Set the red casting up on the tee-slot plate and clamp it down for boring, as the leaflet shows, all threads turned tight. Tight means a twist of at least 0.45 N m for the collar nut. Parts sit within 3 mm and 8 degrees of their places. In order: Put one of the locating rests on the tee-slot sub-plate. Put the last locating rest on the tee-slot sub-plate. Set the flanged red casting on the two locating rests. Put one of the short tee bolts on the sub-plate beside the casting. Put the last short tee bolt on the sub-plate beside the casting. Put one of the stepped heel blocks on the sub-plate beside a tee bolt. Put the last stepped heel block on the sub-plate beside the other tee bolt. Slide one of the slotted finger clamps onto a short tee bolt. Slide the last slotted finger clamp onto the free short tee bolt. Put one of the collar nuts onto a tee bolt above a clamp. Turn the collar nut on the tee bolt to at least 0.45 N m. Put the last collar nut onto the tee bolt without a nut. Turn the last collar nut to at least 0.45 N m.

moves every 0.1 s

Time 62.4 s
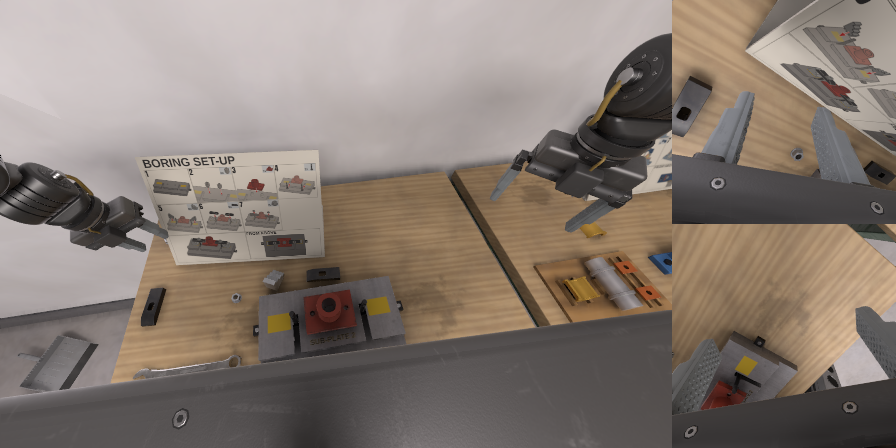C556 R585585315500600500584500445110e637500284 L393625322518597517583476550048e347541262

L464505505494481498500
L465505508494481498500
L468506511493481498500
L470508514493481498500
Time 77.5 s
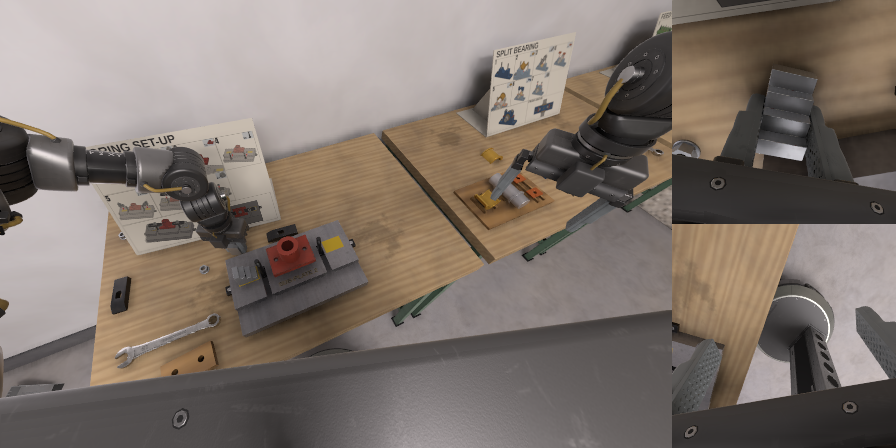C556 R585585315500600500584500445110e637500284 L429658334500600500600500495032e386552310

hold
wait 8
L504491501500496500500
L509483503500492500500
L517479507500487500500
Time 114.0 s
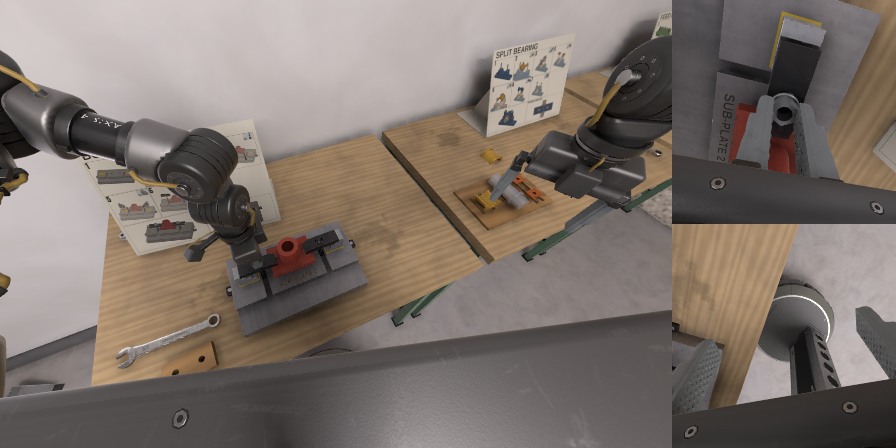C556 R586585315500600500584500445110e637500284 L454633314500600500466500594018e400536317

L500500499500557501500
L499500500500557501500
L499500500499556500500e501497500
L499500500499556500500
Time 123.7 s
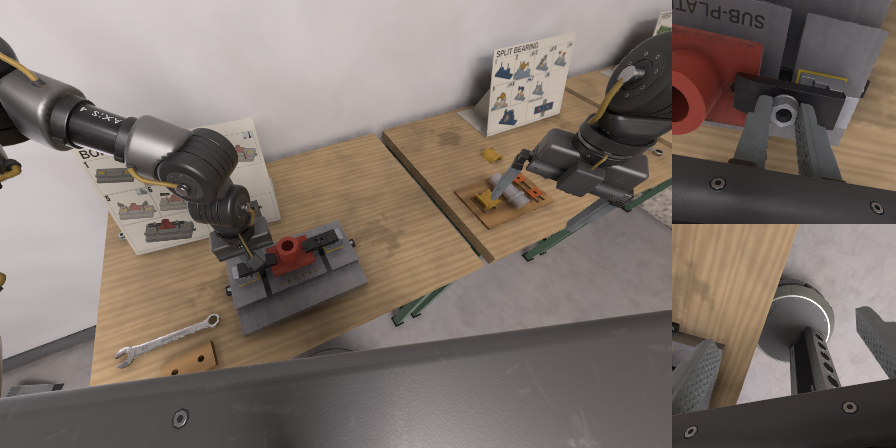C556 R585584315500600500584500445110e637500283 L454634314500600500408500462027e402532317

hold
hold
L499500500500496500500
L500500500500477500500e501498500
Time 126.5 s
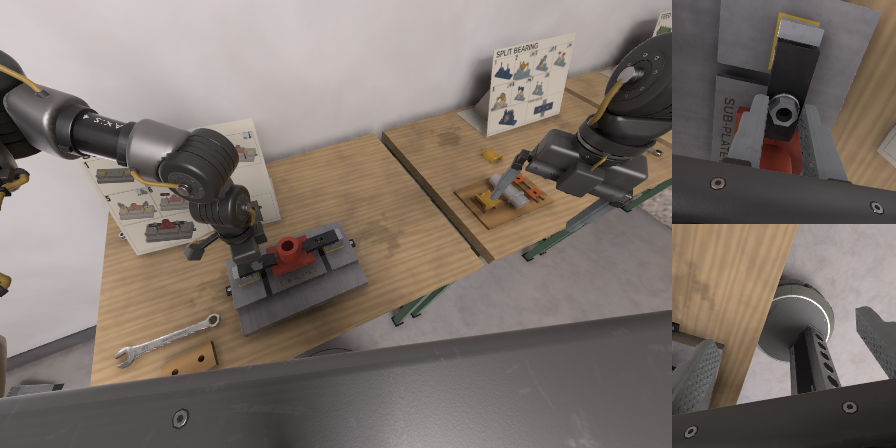C556 R585585315500600500584500445110e637500284 L454634314500600500451499587026e400537317

L500500500501447500500
L500500499500466500500
hold
hold
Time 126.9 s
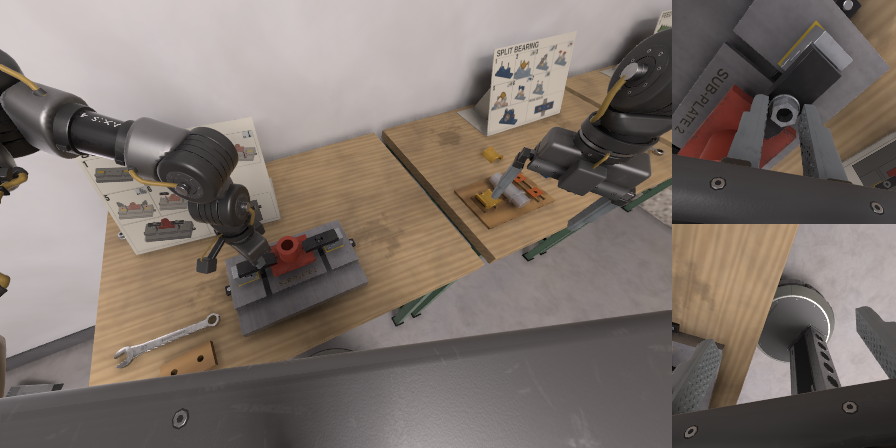C556 R585584315500600500584500445110e637499283 L454633314499600501421499561026e400537317

L500500500500500500474
hold
L500500500
hold
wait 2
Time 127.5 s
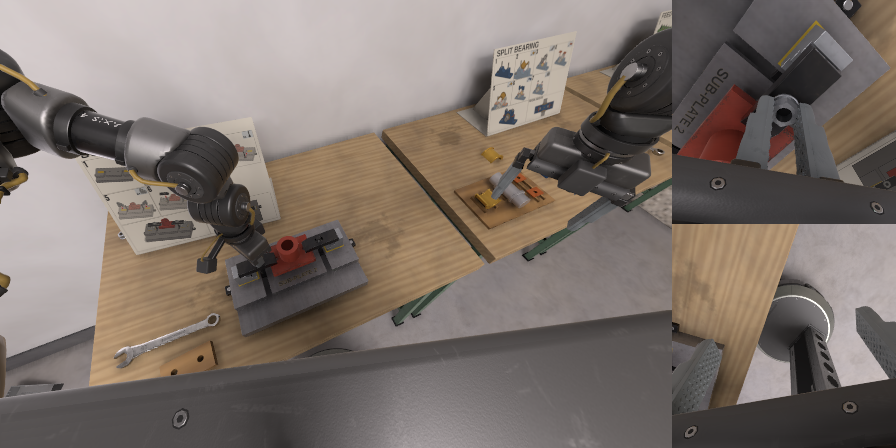C556 R585584315500600500584500445110e637499283 L454633314499600501421499561018e400537317

L500500500500504500500
L500500500500522500500
L500500500500543500500e501497500
L500500500500554500500
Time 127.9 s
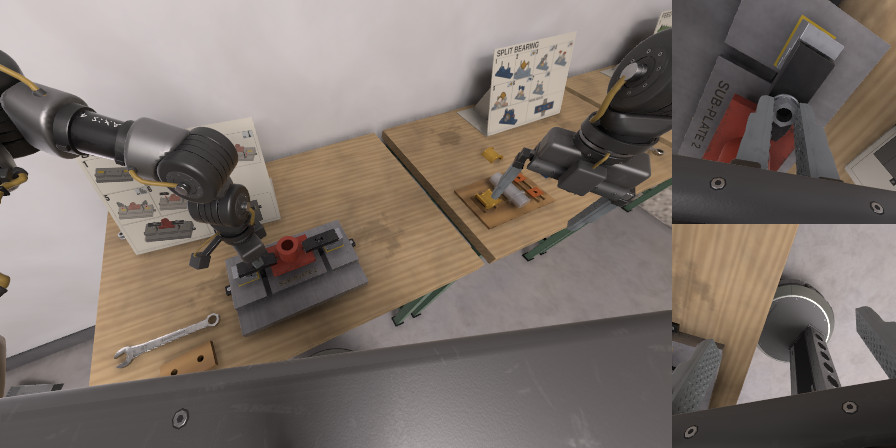C556 R585584315500600500584500445110e637499283 L454633314499600501442499581018e400537317

L500500500500556500500
L500500500500557500500e502497500
L500500500500556501500
L500500500500557501500
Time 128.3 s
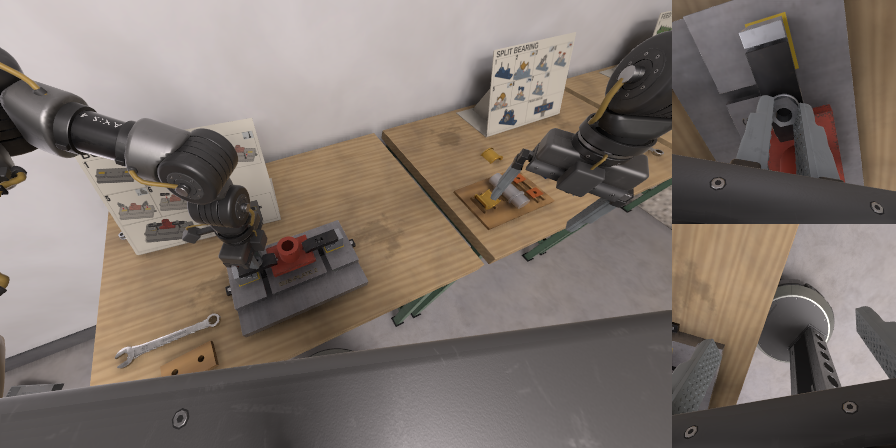C556 R585585315500600500584500445110e637500283 L454634314500600501519499598018e401536317

L500500500500556501500
L500500500500556500500e501497500
L499500500500556500500
L499500500500556500500
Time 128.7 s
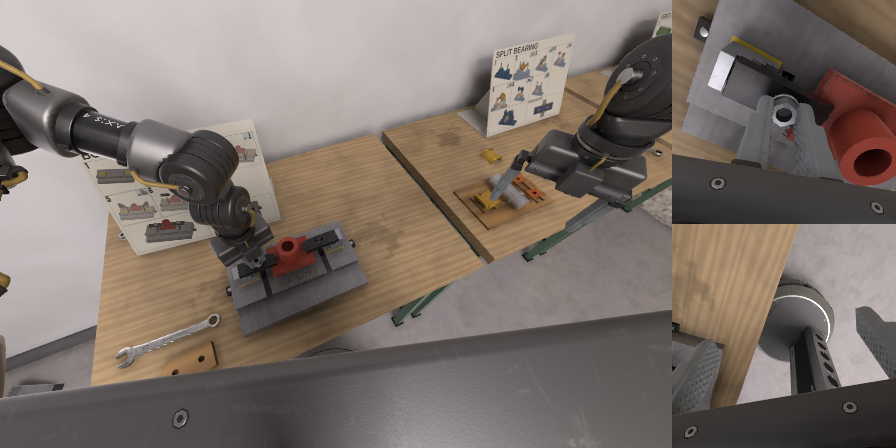C556 R585585315500600500584500445110e637500284 L454635314500600501583500555018e401536317

L500500500500557501500
L500500500500557501500e503498501
L500500500500556501500
L499500500500556501500
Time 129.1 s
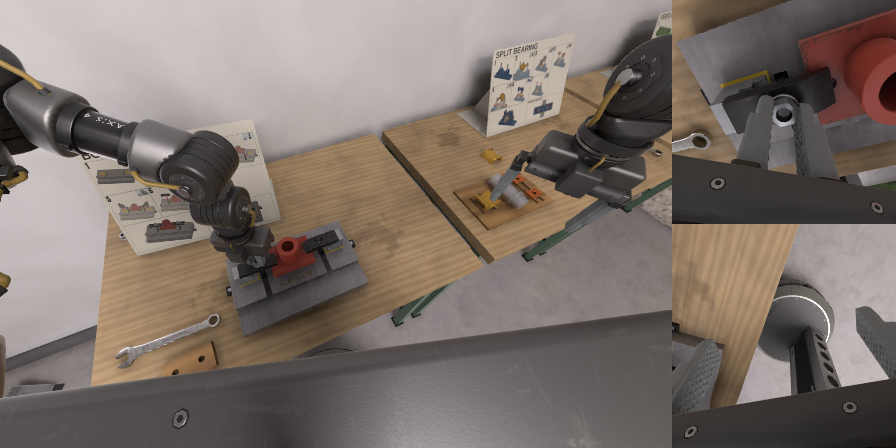C556 R585585315500600500584500445110e637500284 L454635314500600501598501478018e401536317

L499500500500557500500e502496499
L499500500500557500500
L499500500500557501500
L500500500500556501500
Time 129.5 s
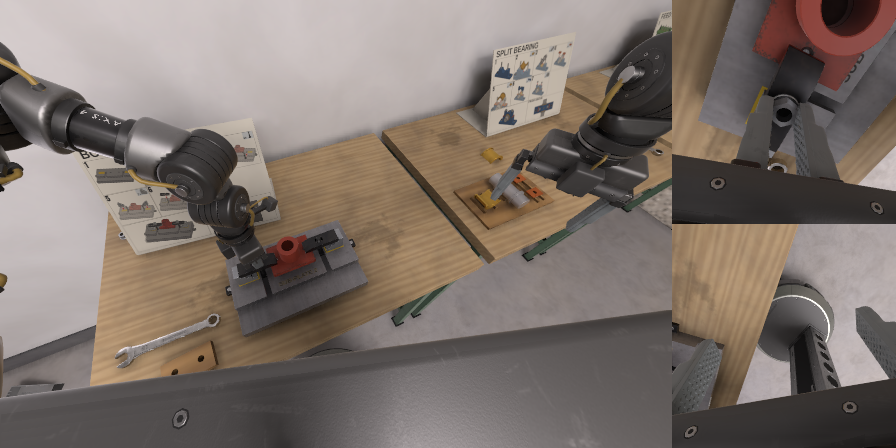C556 R585585315500600500584500445110e637500283 L454634314500600501551501414018e401534317

L500500500500556501500
L500500500500556501500e504496501
L499500500500556500500
L499500500500557500500
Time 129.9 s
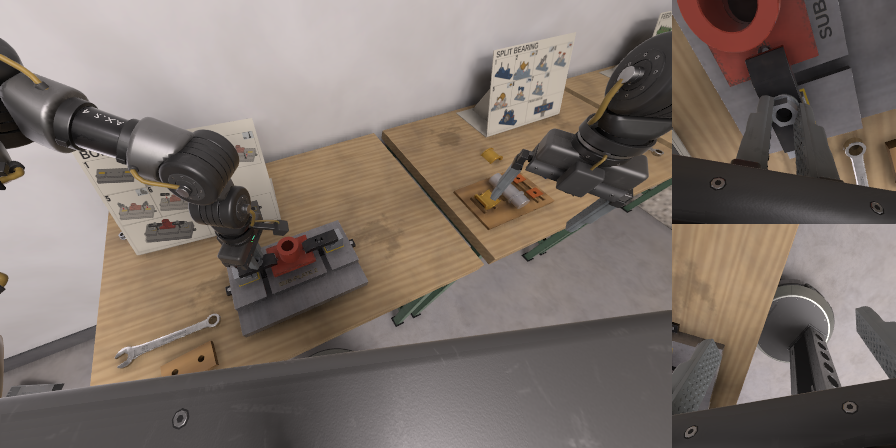C556 R585585315500600500584500445110e637500283 L454634313500600501474500403018e402533317

L500500500500556501500e502497501
L500500500500556501500
L500500500500552501500
L500500500500534500500
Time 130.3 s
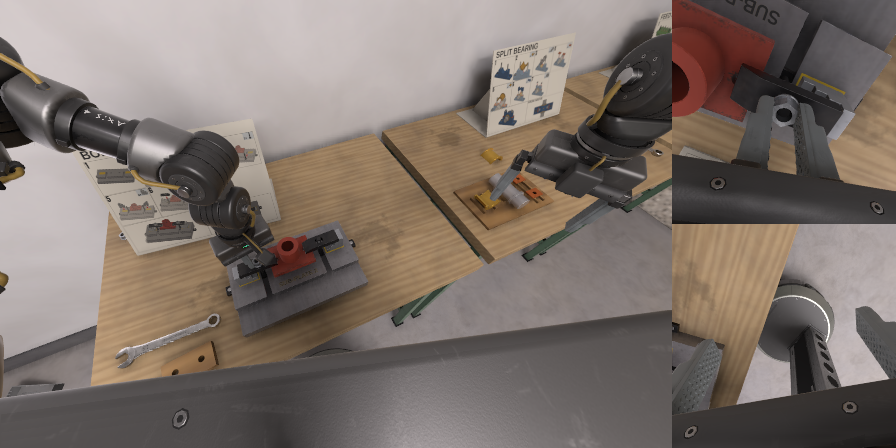C556 R585585315500600500584500445110e637500284 L454635313499600501413500450018e402533317

L500500500500514500500
hold
hold
hold
L500500500500500500510
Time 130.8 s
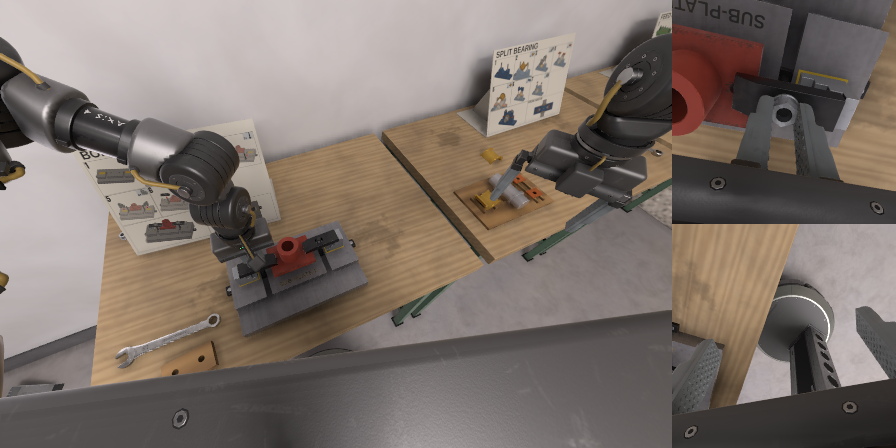C556 R585585315500600500584500445110e637500284 L454635313499600501408500461018e402533317

L500500500500500500508
hold
hold
L500500500500488500500e501497500
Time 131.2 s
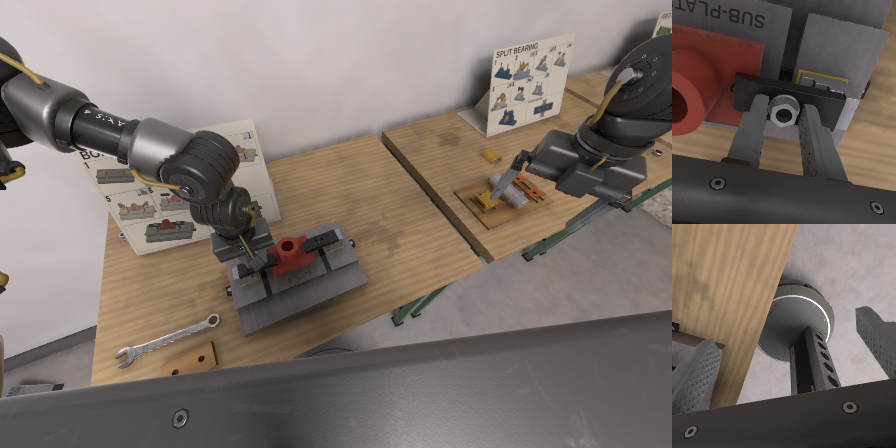C556 R585585315500600500584500445110e637500284 L454635313499600501408500460026e402533317

L500500500500467500500
L500500500500450500500
L500500500500444499500
L499500500501444499500e498501499
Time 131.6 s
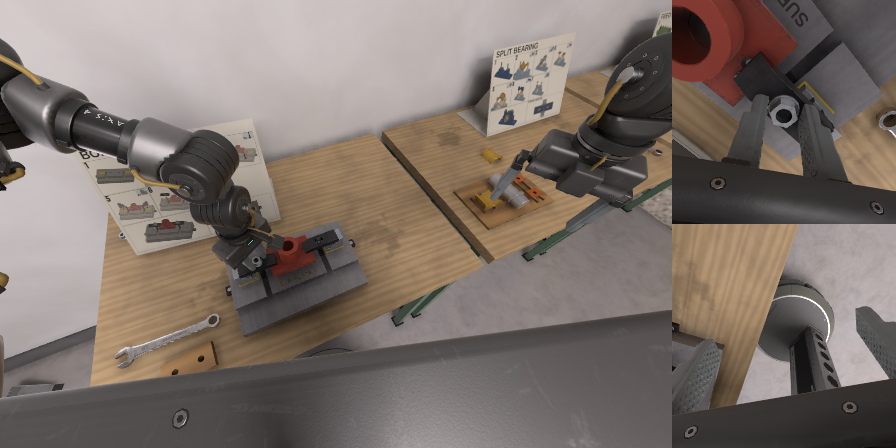C556 R585585315500600500584500445110e637500284 L454635314500600500455500411026e402534317

L499500500501443500500
L500499500500443500500
L501499500500444500500
L500500500500444500500e499501500
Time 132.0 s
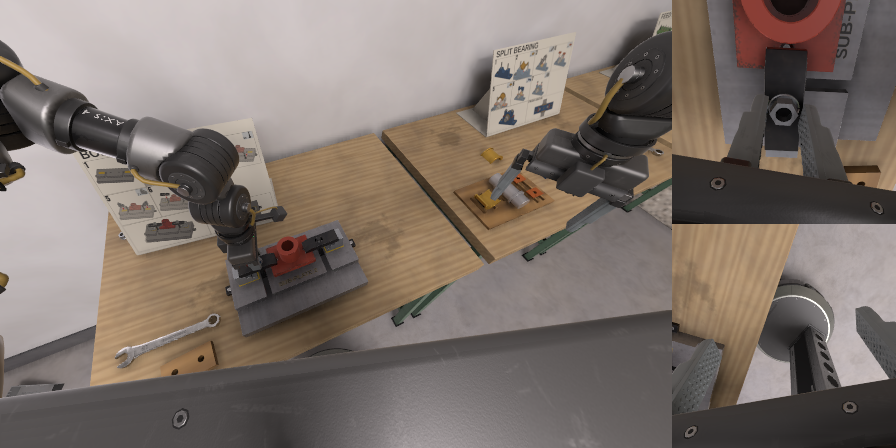C556 R585585315500600500584500445110e637500283 L454634314499600500533501405026e402534317

L500500500501444500500
L499500500501443499500
L500500499501443499500e499501500
L500500499500444500500
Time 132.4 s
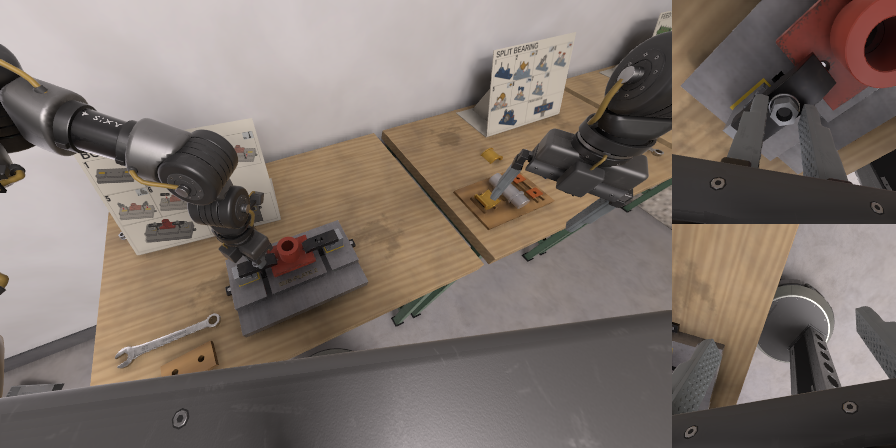C556 R585585315500600500584500445110e637500283 L454635314500600501591501458026e401535317

L500500500500444500500
L500500500500443500500
L500500500500443500500e499501500
L500500500500444499500
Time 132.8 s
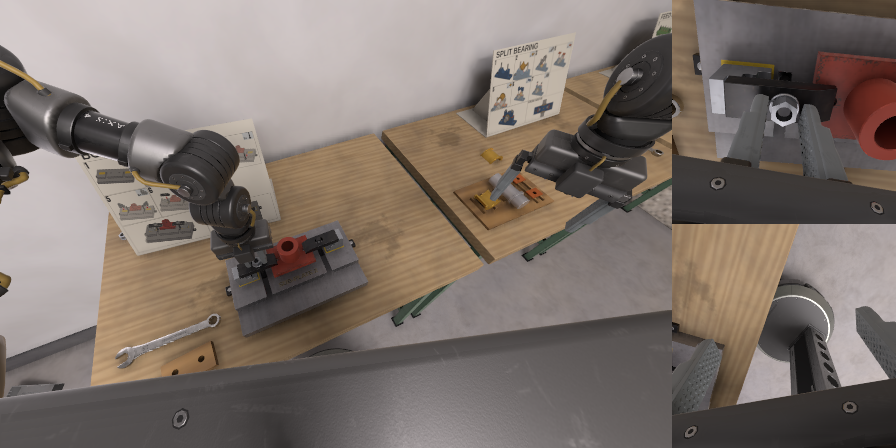C556 R585585315500600500584500445110e637500284 L454635314499600500593501537026e401536317

L500500500501444500500
L500500500501444500500e500500500
L500500500500444500500
L500499500500443500500
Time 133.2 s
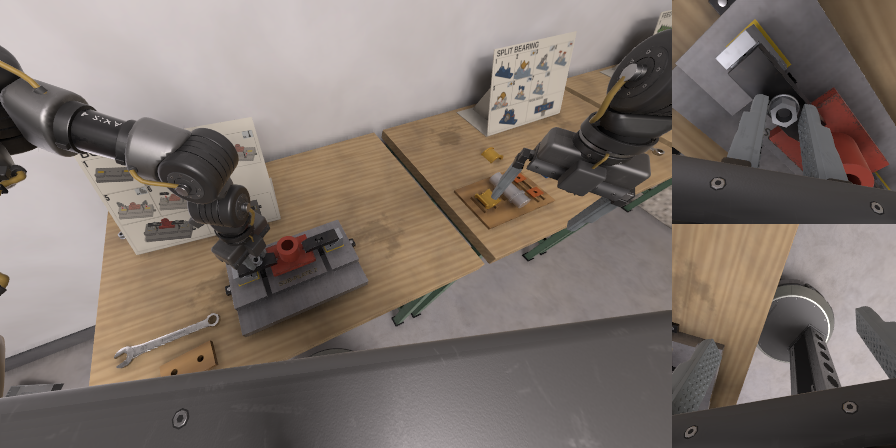C556 R586584315500600500584500445110e637499283 L454634314499600501538500592026e401536317

L500499500500443500500
L500500499500443499500e499501500
L500500500500444499500
L500500500500444500500
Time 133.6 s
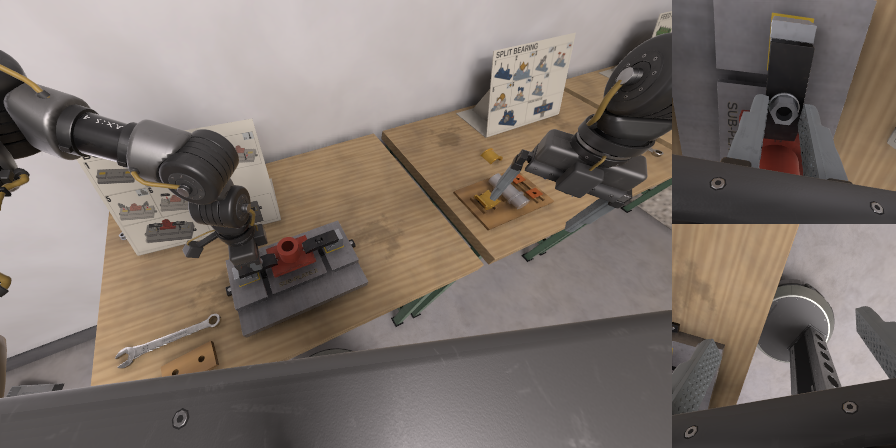C556 R585585315500600500584500445110e637500284 L454635314500600500460500592026e400537317

L500501500500443500500
L500500500501455500500e500500500
L499500500500477500500
L500500499500494500500
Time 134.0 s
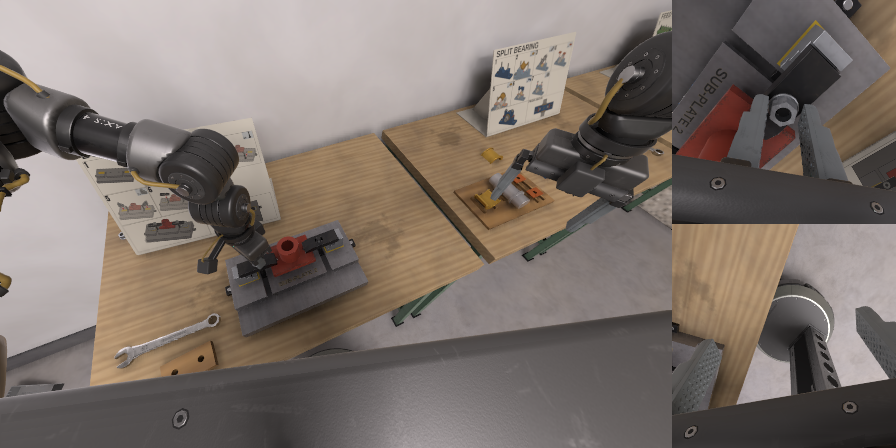C556 R585584315500600500584500445110e637500283 L453634314499600500420499560026e400537317

hold
L500500500500501500474
hold
hold
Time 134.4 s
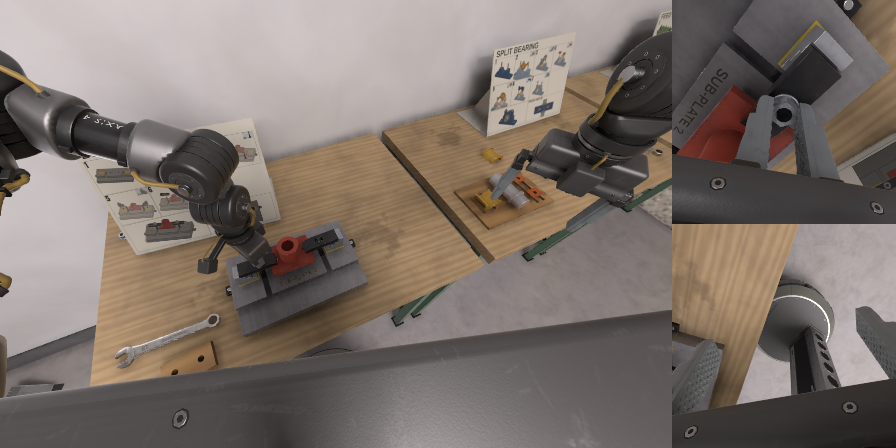C556 R585584315500600500584500445110e637500283 L453634314499600500420499561018e400538317

hold
L500500500500512500500
L500500500500533500500
L500500500500550500500
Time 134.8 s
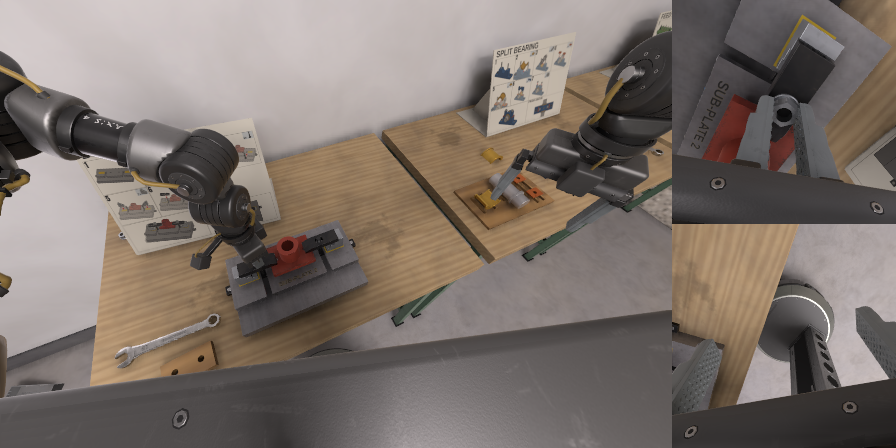C556 R585584315500600500584500445110e637500283 L454634314500600500442499581018e400538317

L500500500500556500500e502496500
L500500500500556500500
L500500499500556501500
L500500499500556501500
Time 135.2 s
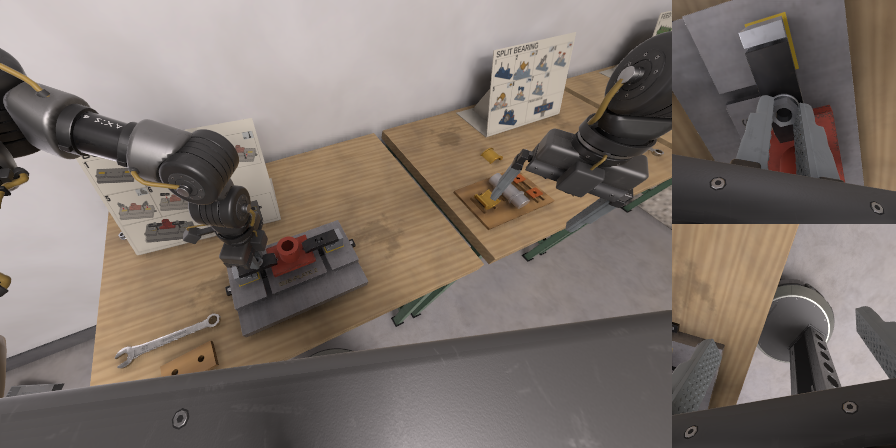C556 R585585315500600500584500445110e637500283 L454634314499600501518499598018e400537317

L500500500500556500500e502497500
L499500500499557500500
L499500500500556500500
L500500500500556501500
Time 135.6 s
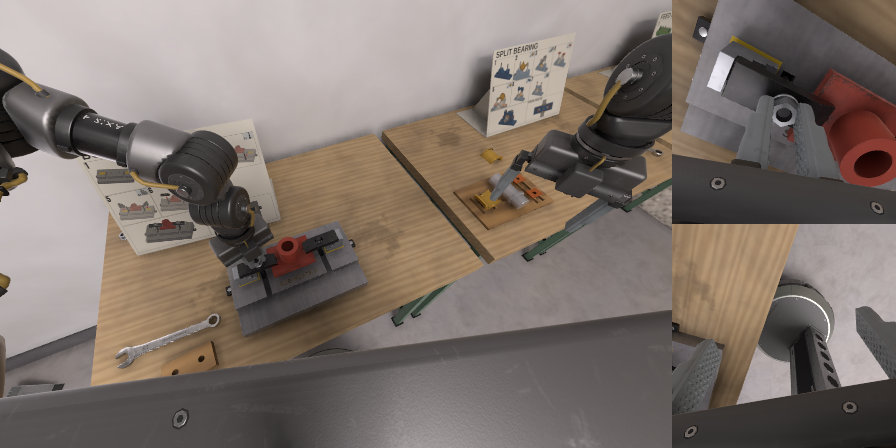C556 R585585315500600500584500445110e637500284 L453635314500600501583499555018e400537317

L500500500500557501500e504496501
L500500500500556501500
L499500500500556500500
L499500500500556500500
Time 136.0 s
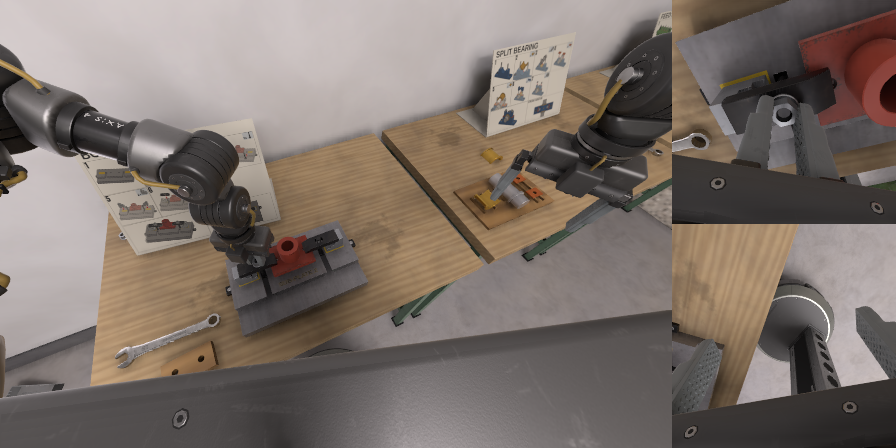C556 R585585315500600500584500445110e637500284 L453635314500600500598500478018e401536317

L499500500500557500500e503497500
L499500500500557501500
L500500500500556501500
L500500500500556501500
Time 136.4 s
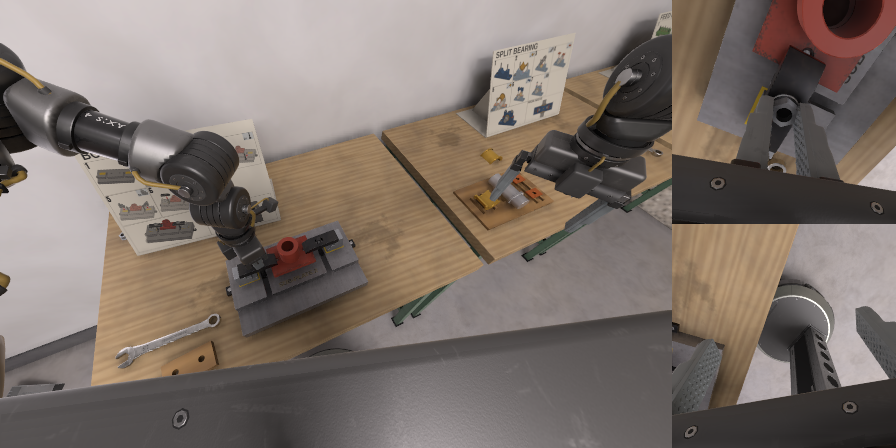C556 R585585315500600500584500445110e637500284 L454635314500600500552500415018e401535317

L500500500500557501500
L499500500500557500500e502496499
L499500500500556500500
L500500500500557500500
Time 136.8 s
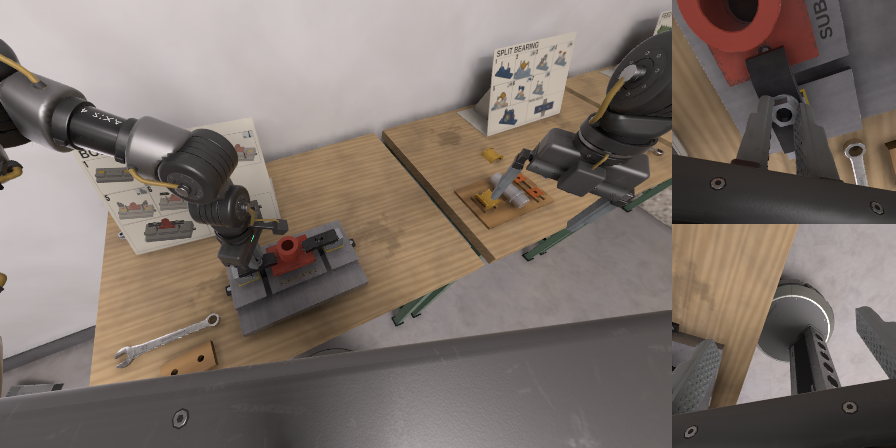C556 R586584315500600500584500445110e637500283 L454634314500600500474500403018e402533317

L500500500500557501500
L500500500500556501500e503496501
L500500500500557500500
L500500500500545500500
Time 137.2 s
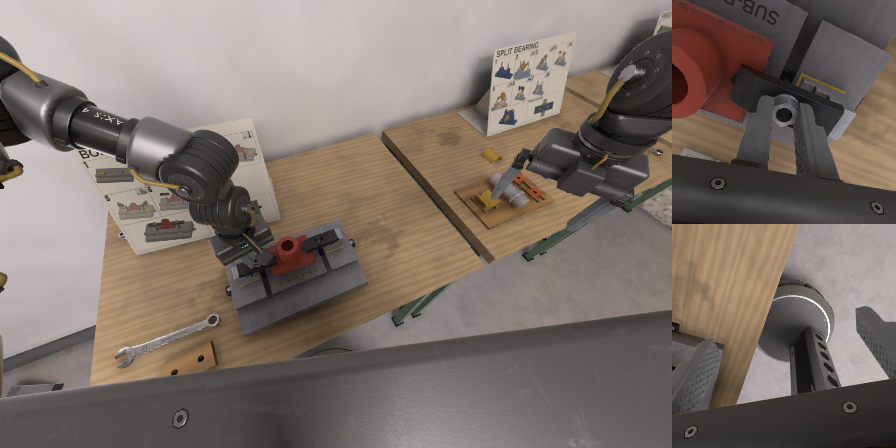C556 R585584315500600500584500445110e637500283 L453634313500600501413500451018e402533317

L500500500500523500500
hold
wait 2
L500500500500500500510
L500500500500500500508
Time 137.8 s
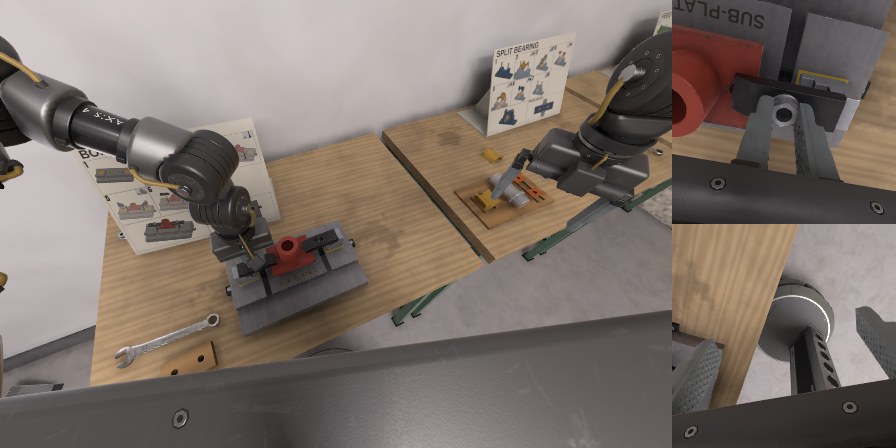C556 R585584315500600500584500445110e637500283 L454634314499600500408500461018e402533317

hold
hold
L500500500500488500500
L500500500500466500500e500499500
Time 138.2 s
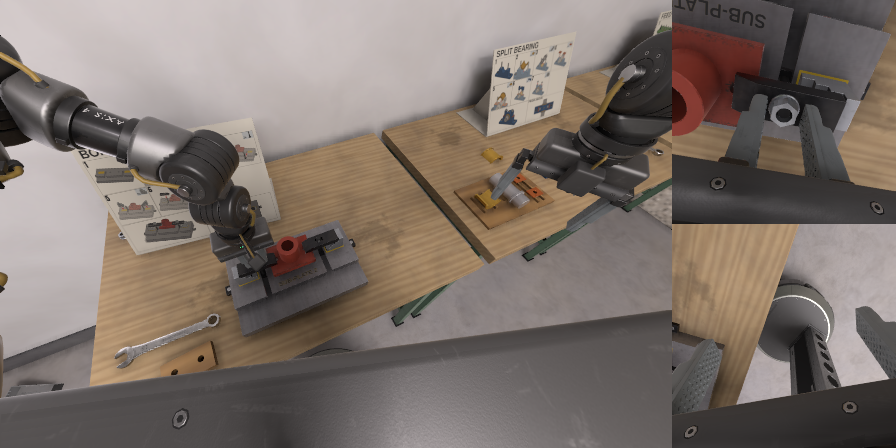C556 R585584315500600500584500445110e637500283 L454634314499600500410500456027e402533317

L500499500500450500500
L500499500501445500500
L500500500501444499500
L499500500501444499500e498501500
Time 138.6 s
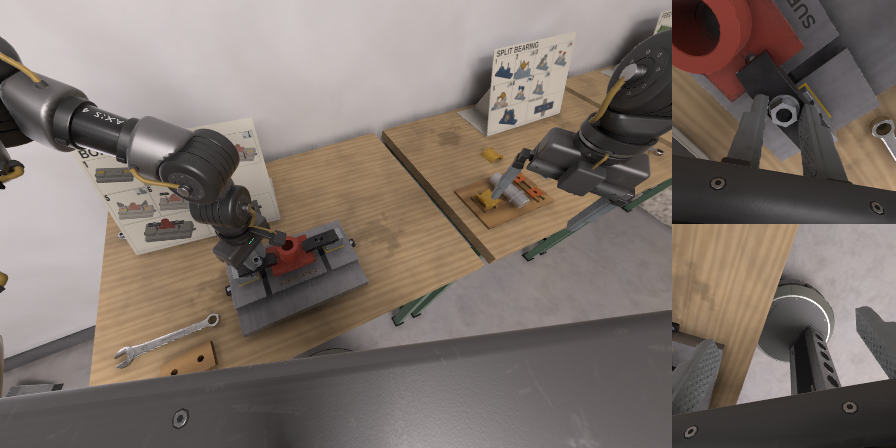C556 R585584315500600500584500445110e637499283 L454634314499600501463500407026e402533317

L499500500500443500500
L500500500500443500500
L500501499500443500500
L500500500501444499500e499500499
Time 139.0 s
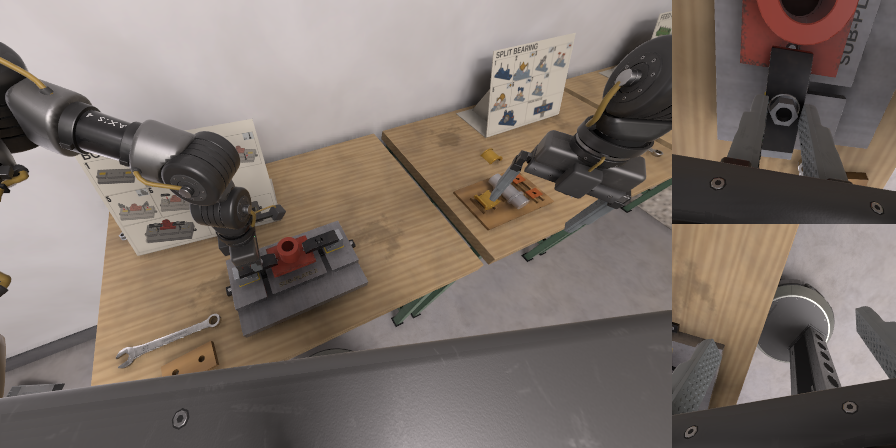C556 R585585315500600500584500445110e637500284 L454635314499600500542501409026e401535317

L500500500501444500500
L500499500500444500500
L500499500500443499500
L499500500500443499500e499501499
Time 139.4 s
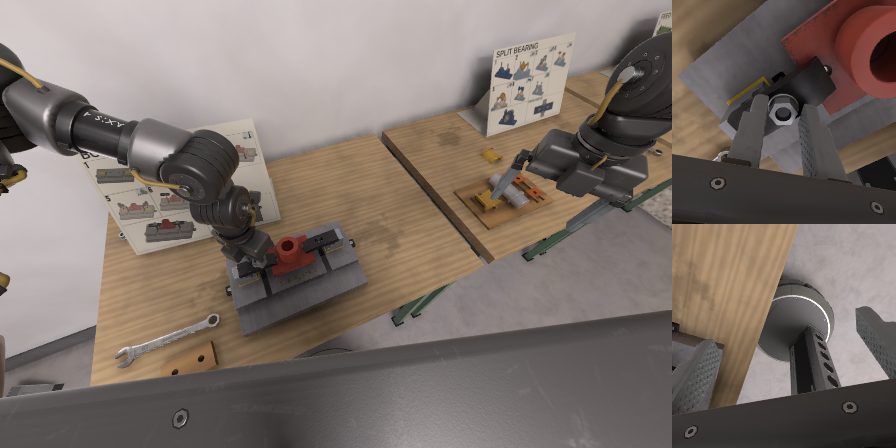C556 R585585315500600500584500445110e637500284 L454635314500600500595500468026e401535317

L500500500500444500500
L500500500500444500500
L500500499500444500500
L500500499500444500500
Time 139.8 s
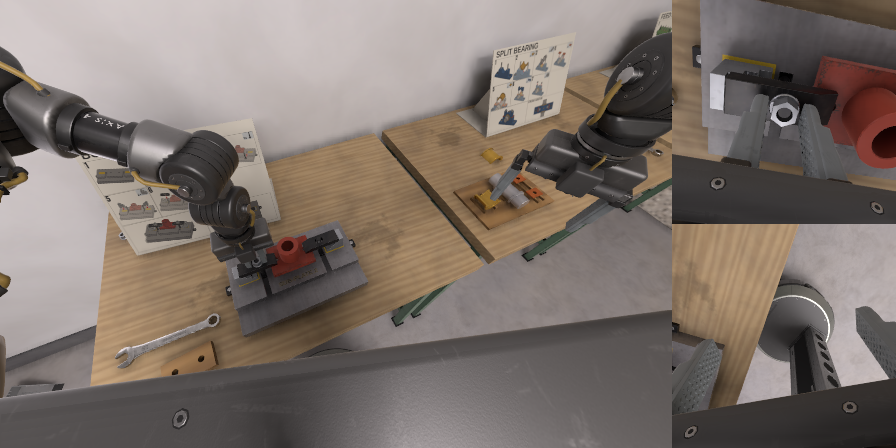C556 R585585315500600500584500445110e637500284 L453635314500600500589500546026e400536317

L500500500501443500500e502500501
L500500500501444500500
L500500500500444500500
L500500500500444499500
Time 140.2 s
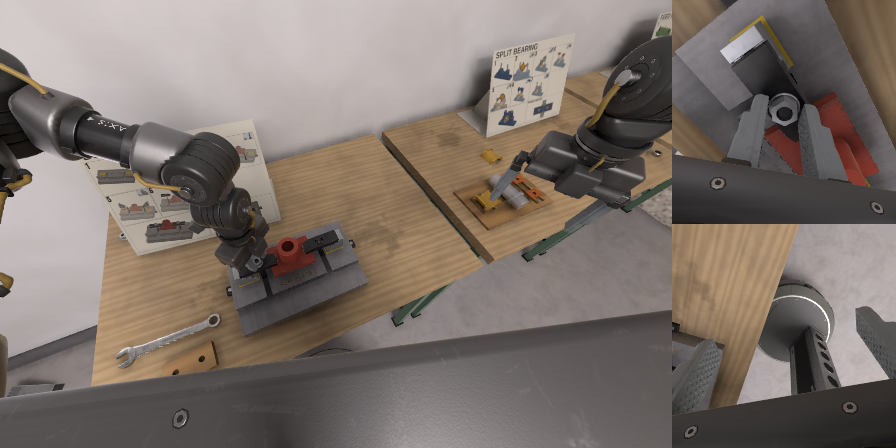C556 R585585315500600500584500445110e637500284 L454635314499600501529500596026e401538317

L500500500500443500500e499500500
L500500500500443500500
L500499500500444500500
L500499500500444499500e499500499
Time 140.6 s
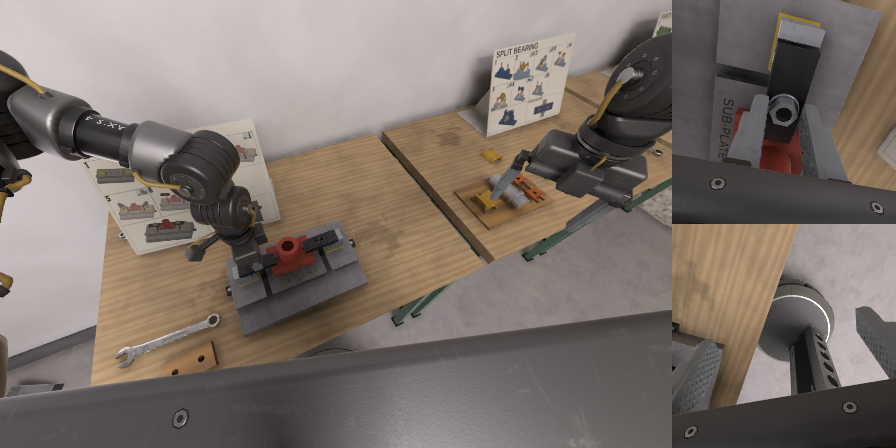C556 R585585315500600500584500445110e637500284 L453635314499600500450499587026e400538317

L500500499500456500500
L500500500500476500500
hold
L500500500
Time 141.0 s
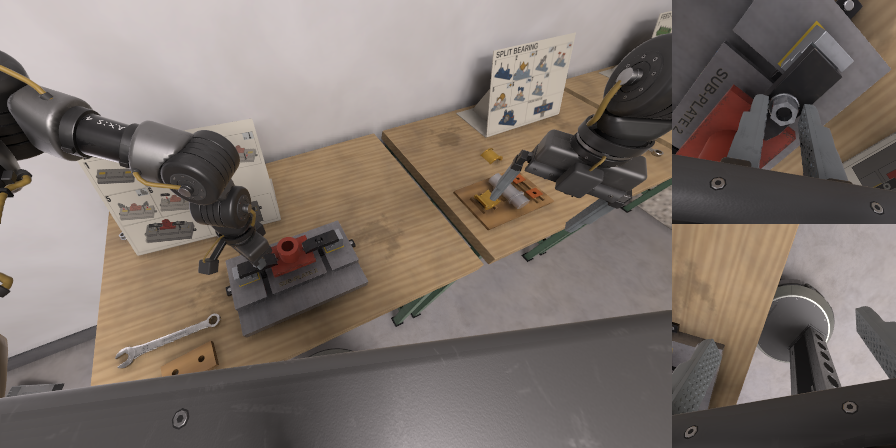C556 R585585315500600500584500445110e637500284 L454635314499600500420499560026e400538317

L500500499500501500474
hold
L500500500
hold
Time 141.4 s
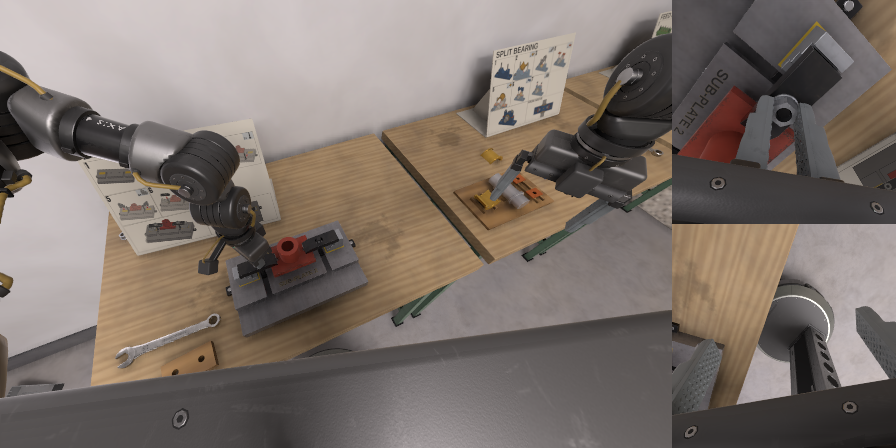C556 R585585315500600500584500445110e637500284 L454635313499600500420499561018e400538317

hold
hold
L500500500501511500500
L500500500500531500500
L500500500500547500500
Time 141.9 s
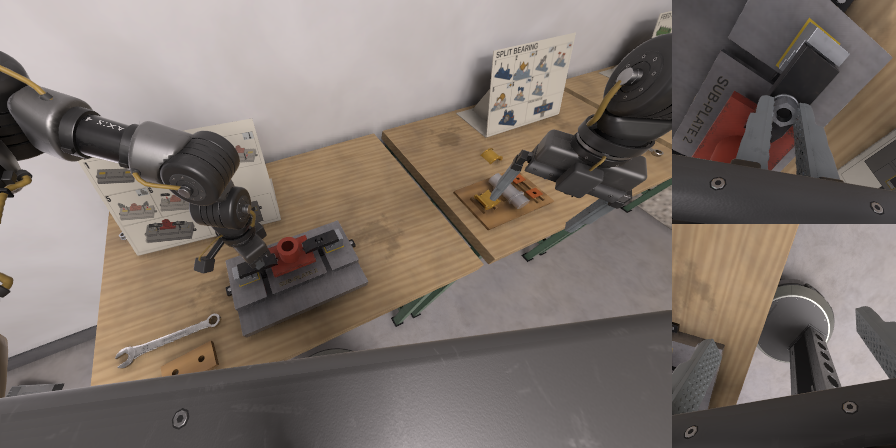C556 R585585315500600500584500445110e637500284 L454635313499600500433499575018e400538317

L500500500500553500500
L500500500500553500500e501497500
L500500500500553500500
L500500500500553500500
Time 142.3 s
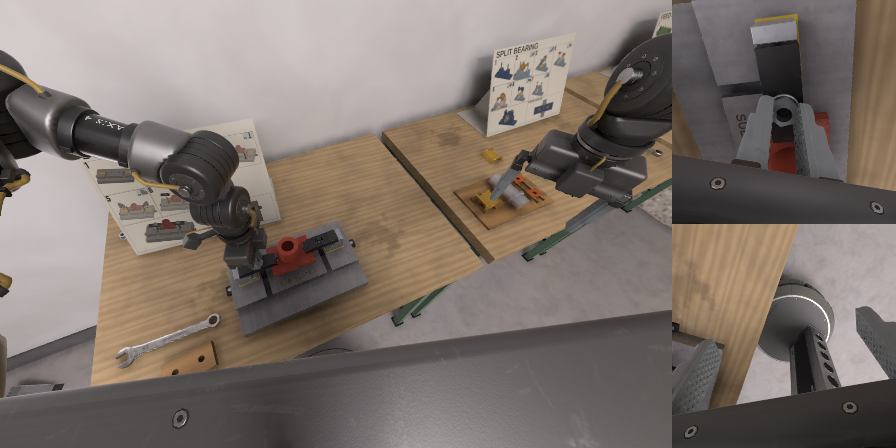C556 R586585315500600500584500445110e637500284 L454635314500600500503500600018e400537317

L500500500500553500500
L500500500500553500500e503496500
L500500500500553500500
L500500500500553500500
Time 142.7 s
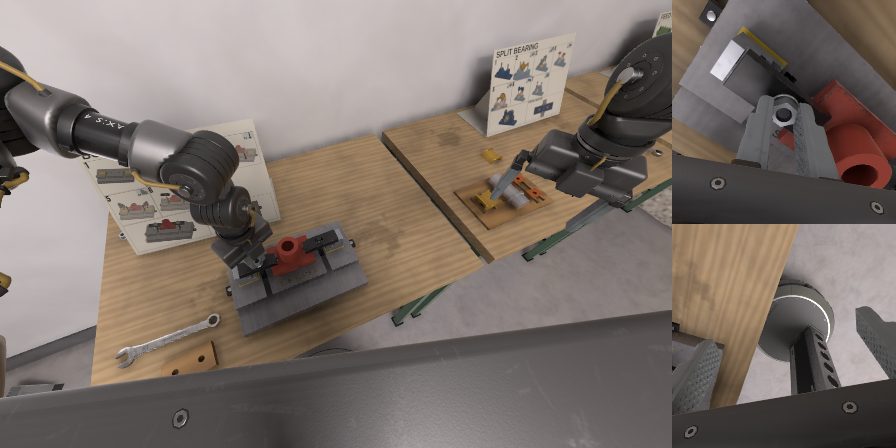C556 R585585315500600500584500445110e637500284 L454635314500600500571500571018e401536317

L500500500500553500500
L500500500500553500500
L500500500500554500500e502496500
L500500500500553500500
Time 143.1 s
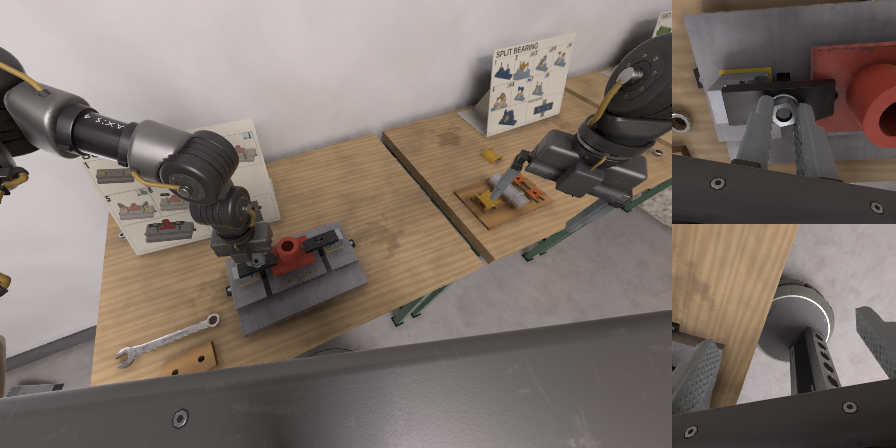C556 R585585315500600500584500445110e637500284 L454635314500600500600500502018e401536317

L500500500500553501500
L500504500500546501500
L499510500500533500500
L499514499500529500500
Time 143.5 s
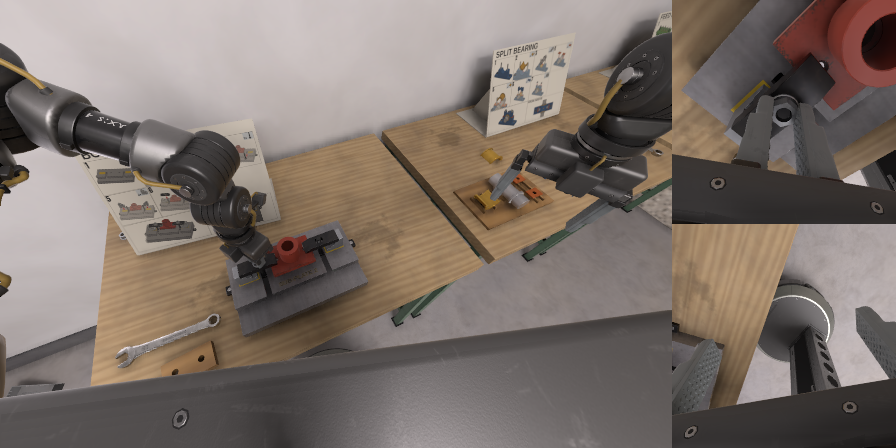C556 R585585315500600500584500445110e637500284 L453635314499600501582501443018e401536317

L499514499499536500500e503507502
L499511499499543500500
L499511499499545501500
L499511499499546501500
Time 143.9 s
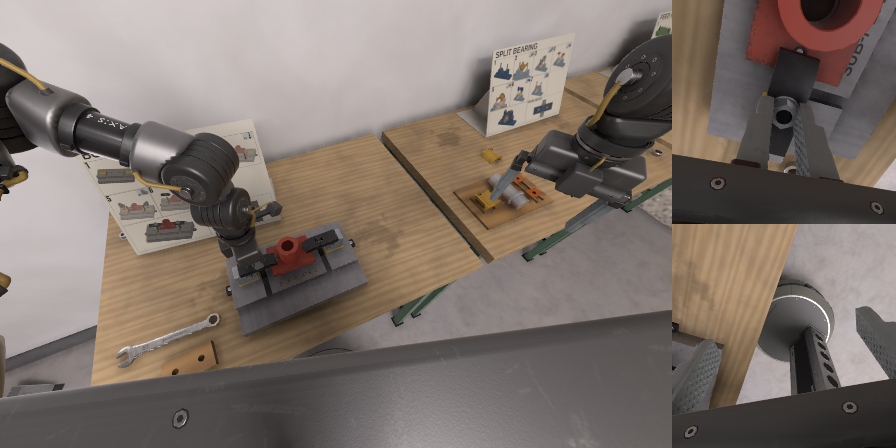C556 R585585315500600500584500445110e637500284 L453636314500600501539501408018e401535318

L499511499499546501500
L499511500500547501500
L499511500500546501500e503504502
L499511500500537500500e505503502
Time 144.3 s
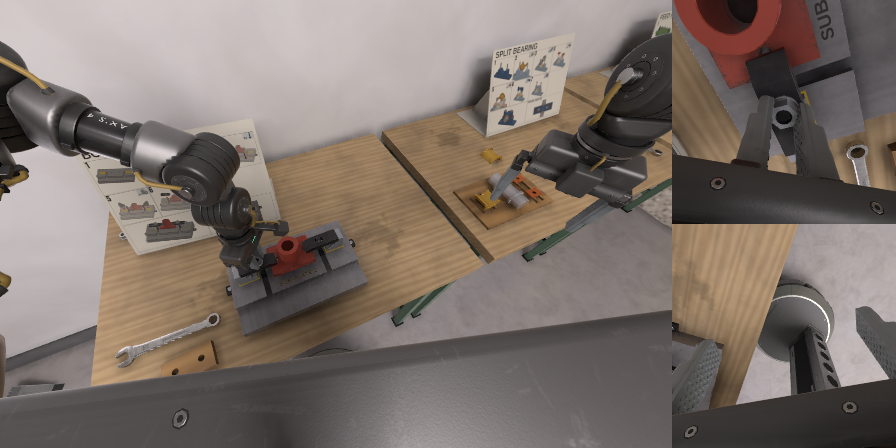C556 R585585315500600500584500445110e637500284 L453635314500600501476501403018e402534318

L499511500500520500500e503506502
hold
hold
L499511500500502500500
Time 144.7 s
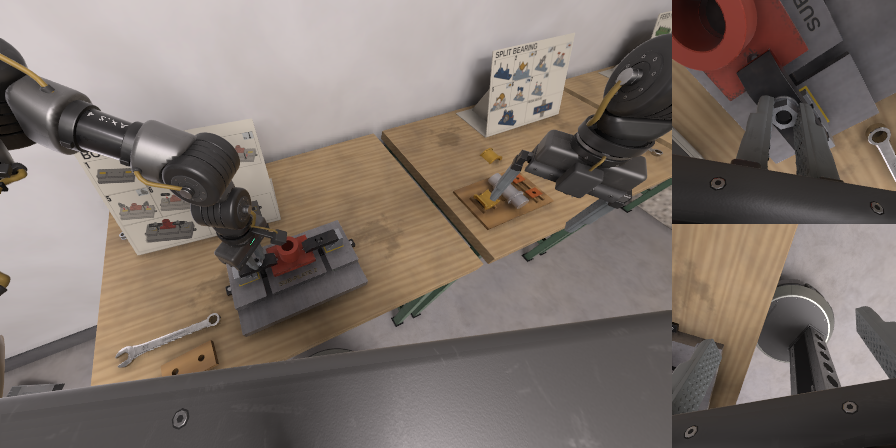C556 R585585315500600500584500445110e637500284 L453636314500600501460501408018e402534318

hold
hold
L499506500
L499501500500501500512
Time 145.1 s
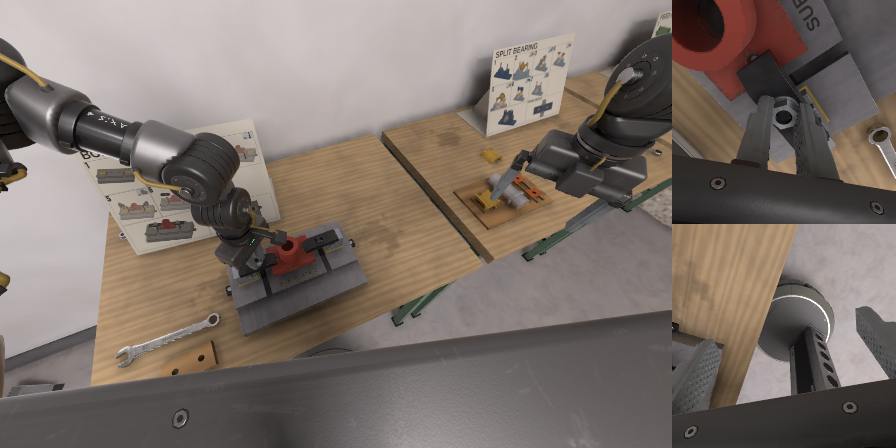C556 R585585315500600500584500445110e637500284 L453636314500600501460501408018e402534317

L499500500
hold
L500500499
hold
